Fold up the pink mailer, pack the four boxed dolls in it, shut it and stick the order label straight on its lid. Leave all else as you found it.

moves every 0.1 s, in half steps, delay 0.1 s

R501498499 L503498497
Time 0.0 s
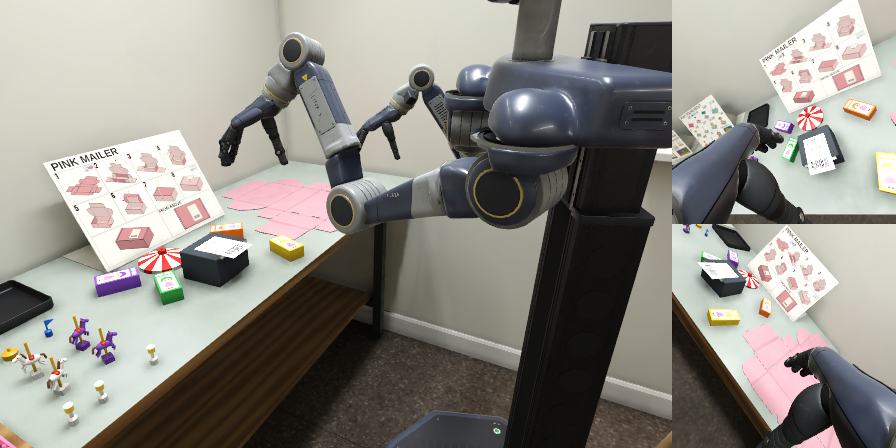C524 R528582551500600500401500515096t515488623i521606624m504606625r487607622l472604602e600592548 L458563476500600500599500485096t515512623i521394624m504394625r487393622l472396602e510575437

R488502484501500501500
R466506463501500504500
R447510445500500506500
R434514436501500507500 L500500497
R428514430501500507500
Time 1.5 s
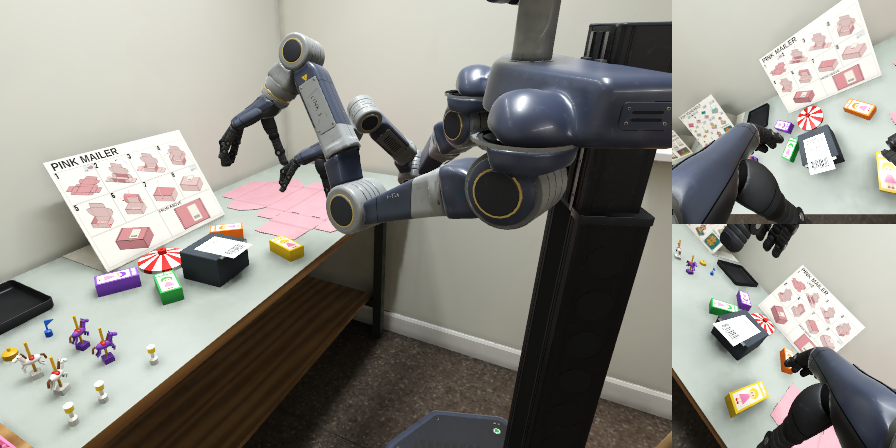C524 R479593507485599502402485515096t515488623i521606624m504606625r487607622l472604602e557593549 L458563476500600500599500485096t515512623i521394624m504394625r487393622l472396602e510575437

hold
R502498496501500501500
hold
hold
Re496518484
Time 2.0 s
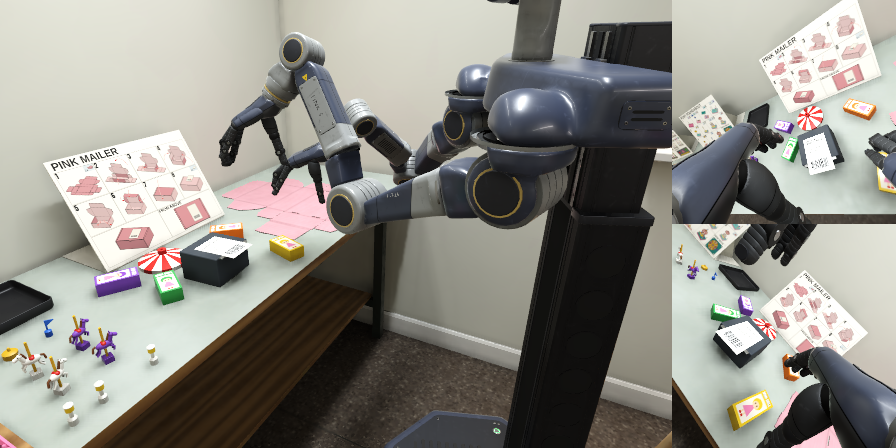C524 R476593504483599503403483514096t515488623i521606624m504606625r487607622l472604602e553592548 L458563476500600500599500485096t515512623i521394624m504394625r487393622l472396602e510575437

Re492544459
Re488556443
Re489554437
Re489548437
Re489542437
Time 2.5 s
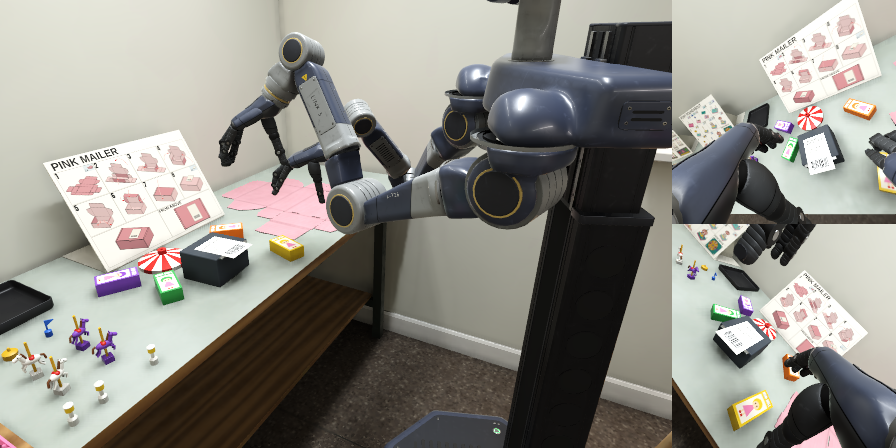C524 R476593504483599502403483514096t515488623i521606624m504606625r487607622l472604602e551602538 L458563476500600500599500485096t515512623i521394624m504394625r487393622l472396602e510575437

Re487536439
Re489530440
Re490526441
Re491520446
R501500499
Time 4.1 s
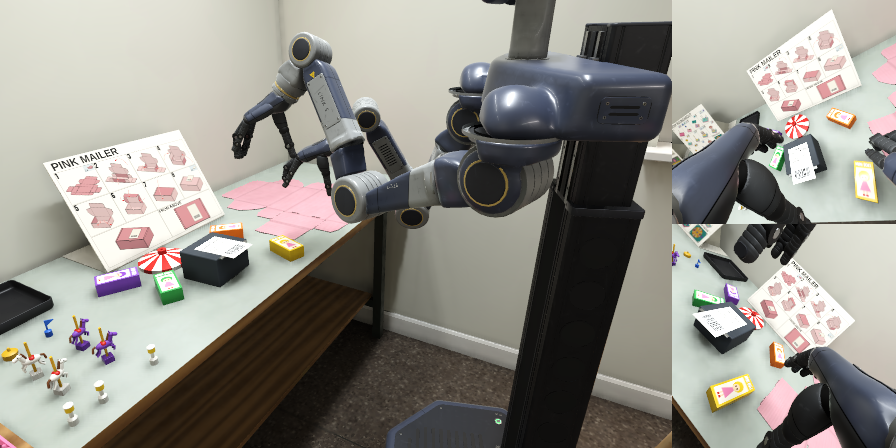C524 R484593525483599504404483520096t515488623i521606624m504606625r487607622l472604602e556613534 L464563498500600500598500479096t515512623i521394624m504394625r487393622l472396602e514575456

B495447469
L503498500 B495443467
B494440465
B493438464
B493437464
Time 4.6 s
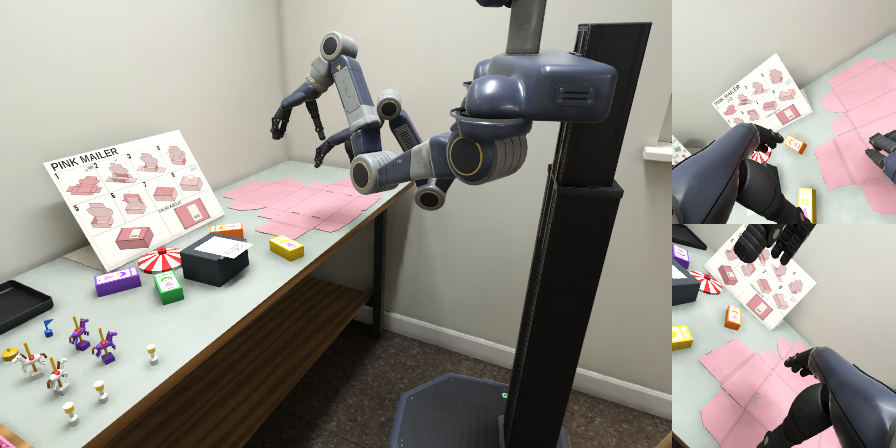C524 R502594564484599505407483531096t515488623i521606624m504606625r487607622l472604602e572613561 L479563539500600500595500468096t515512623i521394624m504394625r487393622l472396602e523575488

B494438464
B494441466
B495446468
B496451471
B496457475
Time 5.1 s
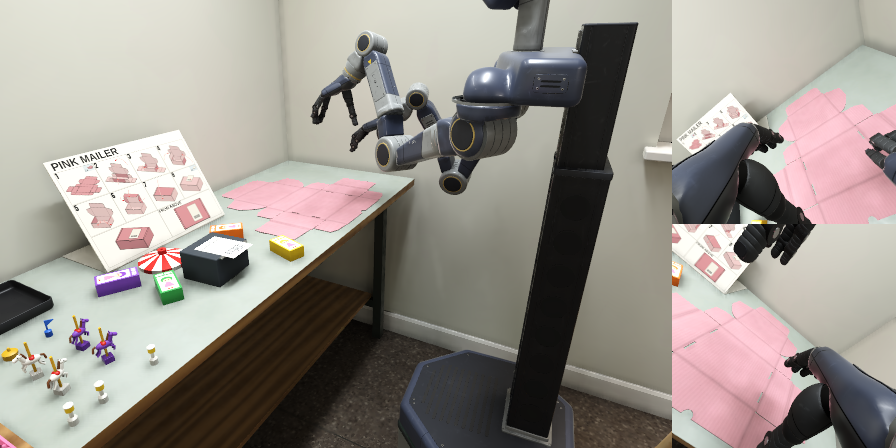C524 R529594605484598507411483543096t515488623i521606624m504606625r487607622l472604602e598613593 L503563584500600499590500456096t515512623i521394624m504394625r487393622l472396602e540575528

B497464479
B498473484
B498481489
B499490495
hold
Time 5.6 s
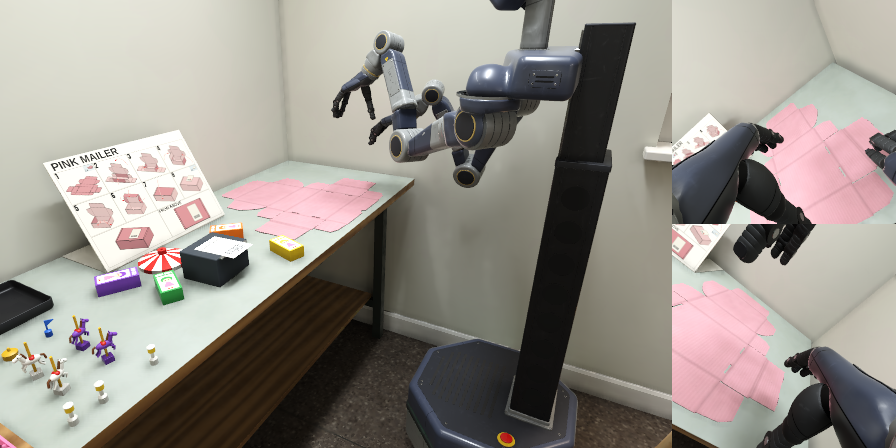C524 R544594624485598508414483549096t515488623i521606624m504606625r487607622l472604602e614613610 L517563605500600499587500450096t515512623i521394624m504394625r487393622l472396602e551575548

hold
hold
hold
hold
hold
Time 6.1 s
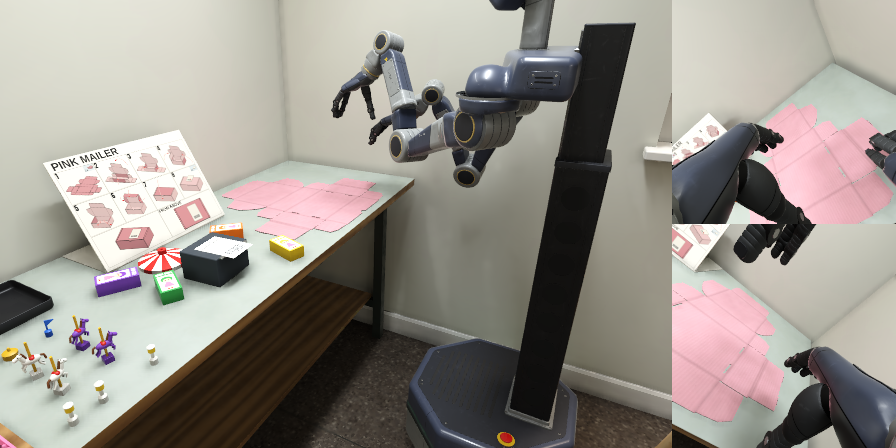C524 R544593624485599509414483548096t515488623i521606624m504606625r487607622l472604602e615613610 L516563604500600500587500450096t515512623i521394624m504394625r487393622l472396602e552575549

hold
hold
R488502505499500499500 L481514476
R477508516497500494500 L461530457499500499500
R465512521495500491500 L446540444
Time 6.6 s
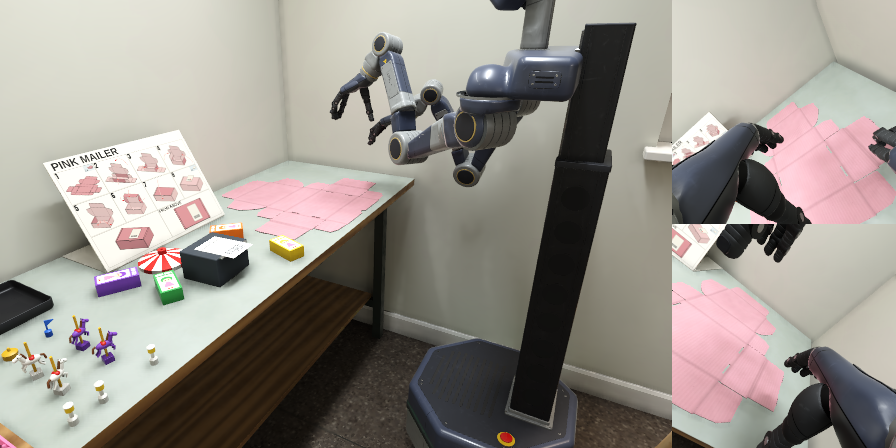C524 R542594626487599507414485549096t515488623i521606624m504606625r487607622l472604602e614612612 L512566600500600499587499450096t515512623i521394624m504394625r487393622l472396602e550579546

R458512525495500491500 L441544438500500497500
R455514528496500490500 L439548434499500496500
R453516529496500490500 L439548431
R452516530493500490500 L439548434499500499500
R452516533493500490500 L439548434499500499500
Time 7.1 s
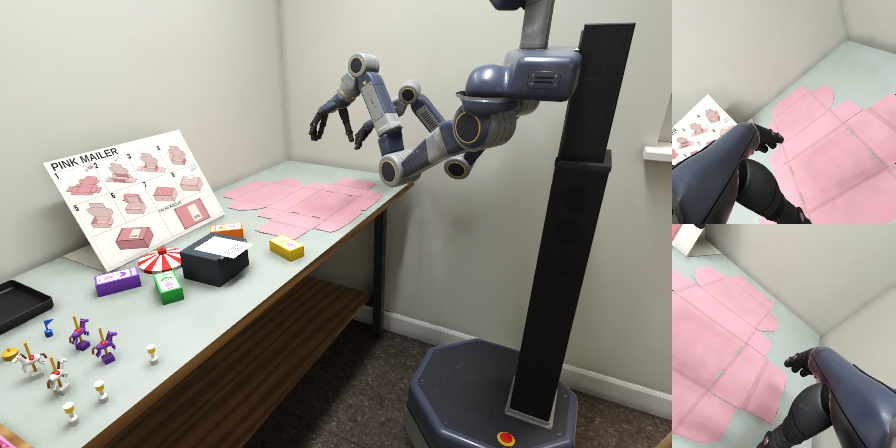C524 R531599633496600502413496549096t515488623i521606624m504606625r487607622l472604602e608607616 L497578585503600499587497450096t515512623i521394624m504394625r487393622l472396602e544588538

R452516533496500490500 L439548434497500497500
R453520532496500490500 L439548434
R458526531496500493500 L436546433499500499500
R462530529497500494500 L436546433500500497500
R466538528497502497500 L439548434500498497500
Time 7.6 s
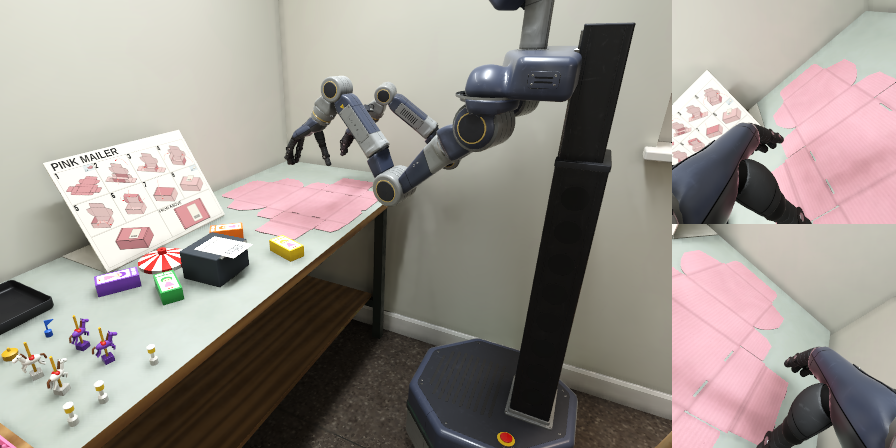C524 R518605642506600497413507549096t515488623i521606624m504606625r487607622l472604602e599600620 L479592567505600497587494450096t515512623i521394624m504394625r487393622l472396602e539596526

R472542528499502499500 L441550435499498499500
R479548525 L439554442499500499500
R482550522 L438560453499500499500
R486552521 L442572472
R489550518e506504500 L447580486
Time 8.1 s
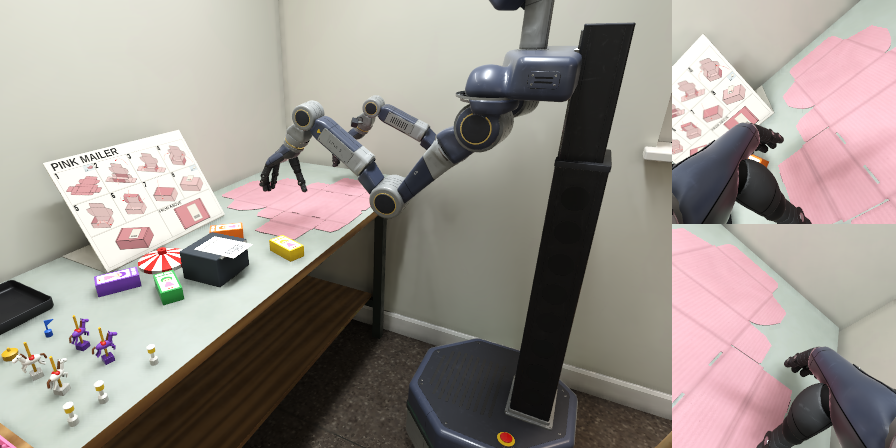C524 R511618650508600495414509549096t515488623i521606624m504606625r487607622l472604602e597598620 L462607552508600496587491451096t515512623i521394624m504394625r487393622l472396602e536600516

R494546511 L456582497
R500540506 L466580501
R504534499 L484570501
R504528496 L500556497
R506520495 L506538497
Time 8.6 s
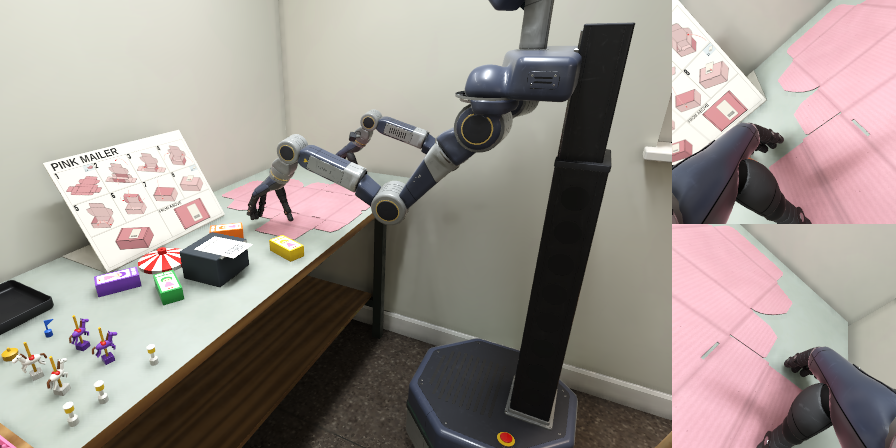C524 R510630652508600496414509549096t515488623i521606624m504606625r487607622l472604602e599601619 L453629551508600496587491451096t515512623i521394624m504394625r487393622l472396602e536603512

R509516495 L509522498
R512510495 L512508495
R516506491 L517504492
R522504488 L522504488
R528504486m500496501 L528504486m500503501
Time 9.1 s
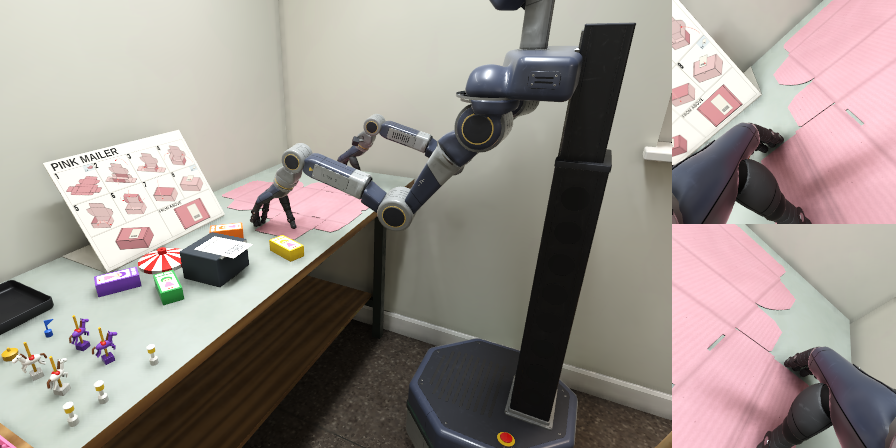C524 R513632650507600497413507549096t515488623i521606624m504609624r487607622l472604602e603605616 L456633550506600496587493451096t515512623i521394624m504391625r487393622l472396602e541608510

R533502483 L533504483m500504501
R538502479m500495501 L538502479
R541504476 L541502476m500505501
R542504475m500496501 L542504478m500505501
R542502475 L544504476
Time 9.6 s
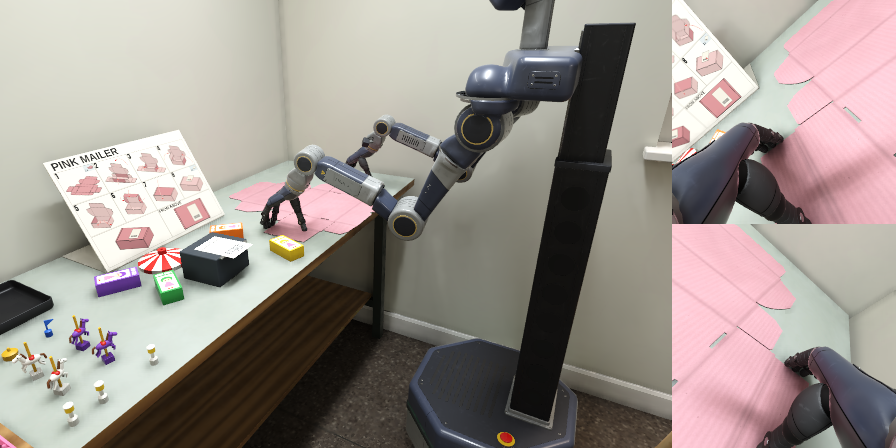C524 R521632646506600497413507550096t515488623i521606624m504608625r487607622l472604602e608609613 L464633545506600497587493451096t515512623i521394624m504393625r487393622l472396602e547612507

R545502475i500499500m500496501 L545504475
R545502475m500496501 L546504477
R546504474 L548502475m500505501
R546504474 L546502474
R545502475 L545504475
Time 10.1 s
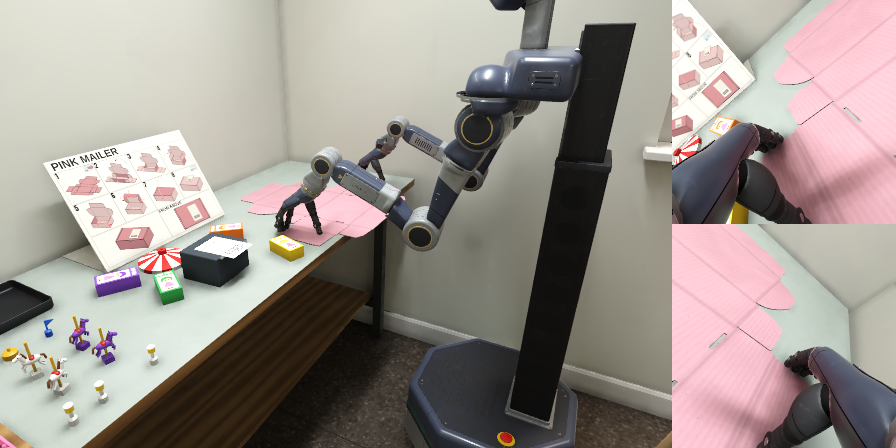C524 R532632639506600497413507550096t515488623i521606624m504607625r487607622l472604602e616615607 L475632539506600497587493451096t515512623i521394624m504394625r487393622l472396602e555617502

R541502476 L542504478
R538504479 L539504481
R535504482 L535504482
R529502484 L529504484
R516504491 Lm501503501
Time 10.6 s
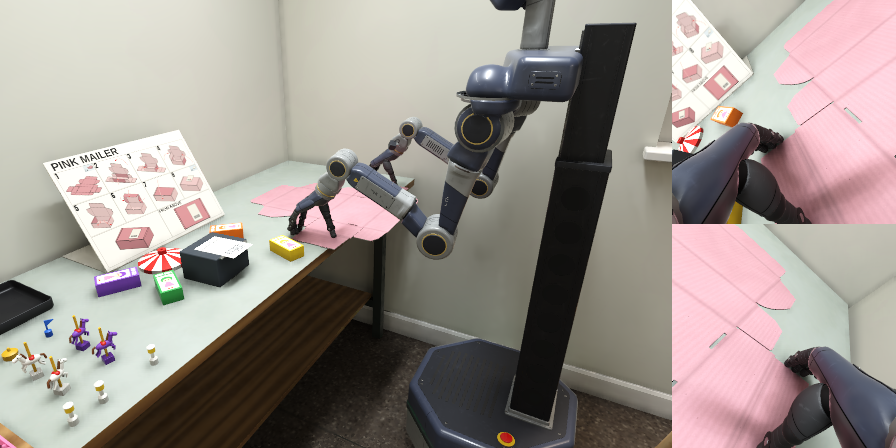C524 R542632634506600497413507550096t515488623i521606624m504606625r487607622l472604602e623619599 L485633534506600497587493451096t515512623i521394624m504394625r487393622l472396602e563621497

R503504497 L504506499
hold
R500506500
hold
L503506500m500501501
R501502499m500499501 L503504500
R501492499 L500492500
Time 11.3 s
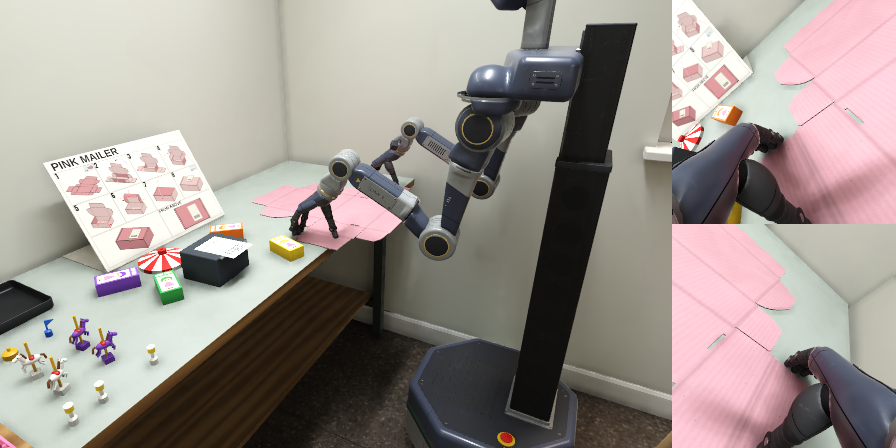C524 R543632634506600497413507550096t515488623i521606624m504605625r487607622l472604602e623620598 L485632533506600497587493451096t515512623i521394624m504395625r487393622l472396602e564621497

R499476499e490490525 L499478501m500500501
R497456500m500501500 L499456501
R500448500 L501446499m500498499
R503464497m500502499 L503464497
hold
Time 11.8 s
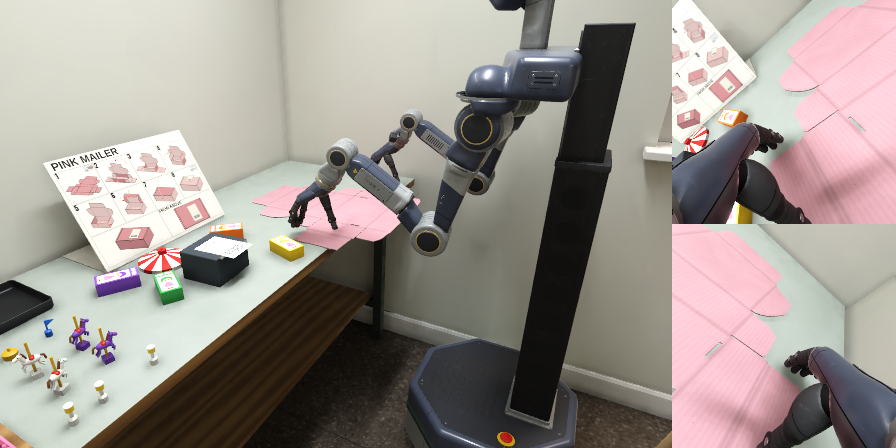C524 R542625634508600496414509550096t515488623i521606624m504605626r487607622l472604602e620617604 L485625534507600496587492451096t515512623i521394624m504395626r487393622l472396602e559619500

hold
hold
Rt505503501i500503499m500501500
Rt534524502i501512495m500508499r500503499
Rt556554489i503521489m500522495r499512496l498504497
Rt551579469i505531477m500535486r497524488l494507495
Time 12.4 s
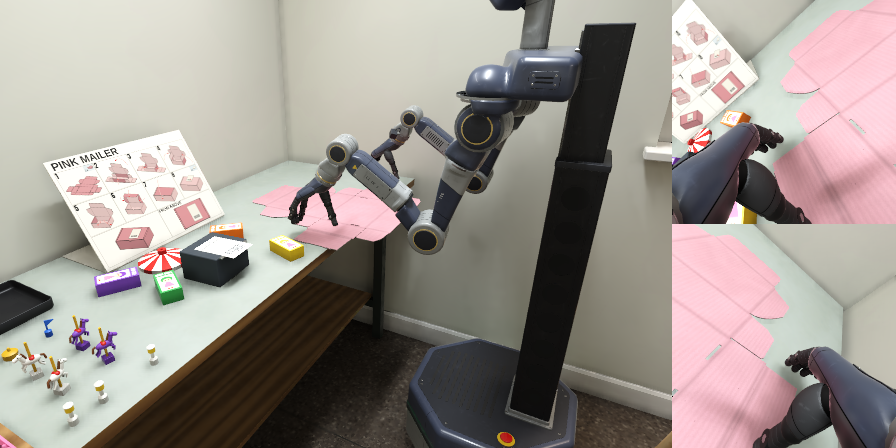C524 R542623634508600496414509550096t527494625i521610622m504609625r487607621l472604602e620617605 L485623533508600496587491451096t515512623i521394624m504394625r487393622l472396602e558619500

Rt513586454m500534481r496527484l491513489
Rt485562463i502512489m500518487l491515486
Ri501505494m500510491r498510492l494511489
Rt490508496i501501499m500503497r499504496l497505494
Rt496497506i501493507m500481513r500492506l499502498
